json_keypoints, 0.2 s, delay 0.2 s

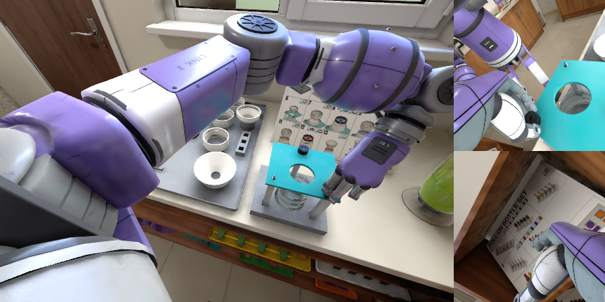R 264 -315 94, 98 21 0, 21 -98 0, 96, tips 15 -12 123, 21 106 124, 4 106 125, -13 107 122. L 459 68 166, 0 -1 -100, 100 -1 0, 19, tips 16 -29 125, 24 -63 125, 6 -64 125, -10 -42 56. Base. Head 50 46. Camera 149 61 500, 45 53 -72, 76 -65 0
{"right": {"points": [146.5, -339.5, 94.0, 251.8, -257.8, 93.8, 275.9, -371.3, 93.8], "thumb": [14.9, -12.1, 123.0], "index": [21.1, 105.7, 124.2], "middle": [4.0, 106.4, 125.3], "ring": [-12.5, 106.7, 121.6]}, "left": {"points": [459.2, 69.1, 286.1, 478.4, 67.7, 166.1, 439.5, 67.9, 166.1], "thumb": [16.0, -29.4, 124.6], "index": [24.3, -62.9, 125.2], "middle": [6.3, -63.5, 125.5], "ring": [-9.9, -42.5, 56.5]}, "base": [0.0, 0.0, 0.000], "head": [0.869, 0.809]}

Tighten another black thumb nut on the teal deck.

{"right": {"points": [146.4, -339.7, 94.1, 251.7, -258.0, 93.9, 275.9, -371.4, 93.9], "thumb": [14.9, -12.0, 123.1], "index": [21.1, 105.6, 124.2], "middle": [3.9, 106.3, 125.3], "ring": [-12.6, 106.7, 121.6]}, "left": {"points": [459.0, 68.9, 286.1, 477.8, 68.4, 166.1, 440.5, 67.9, 166.1], "thumb": [16.4, -29.2, 124.5], "index": [24.3, -63.9, 125.2], "middle": [6.3, -64.6, 125.5], "ring": [-9.9, -42.3, 56.7]}}
